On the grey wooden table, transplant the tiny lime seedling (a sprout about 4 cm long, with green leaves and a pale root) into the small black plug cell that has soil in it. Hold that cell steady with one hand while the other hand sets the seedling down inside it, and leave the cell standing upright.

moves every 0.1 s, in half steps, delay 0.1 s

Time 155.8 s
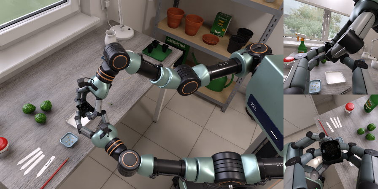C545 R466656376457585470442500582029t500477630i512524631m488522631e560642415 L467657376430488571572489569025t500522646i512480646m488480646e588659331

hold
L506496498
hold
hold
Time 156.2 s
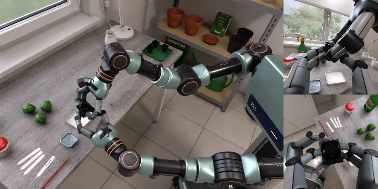C545 R466656376457585470442500582029t500477630i512524631m488522631e560642415 L467657375430488571572489569025t500522646i512480647m488480646e588659331

hold
hold
hold
Rt500503499
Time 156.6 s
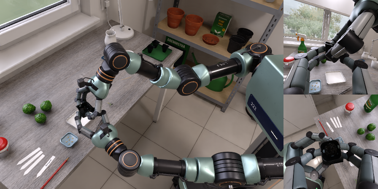C545 R466656376457585470442500582029t500477630i512524631m488522631e560642415 L467657375430488571572489569025t500522646i512480647m488480646e588659331

Rt500500501i500500501m500502501
Rt500494502i500506503m500508504
Rt500488503i500511504m500513505
Rt500487504i500511504m500512504 L507494500
Ri500507502
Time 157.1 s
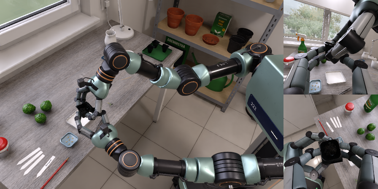C545 R466656376457585470442500582040t500472632i512529634m488529634e560642415 L467657375430488571572489569025t500522646i512479647m488480646e588659331

R503494500t500496501
R503466500
R504438502
R508440511503490500500
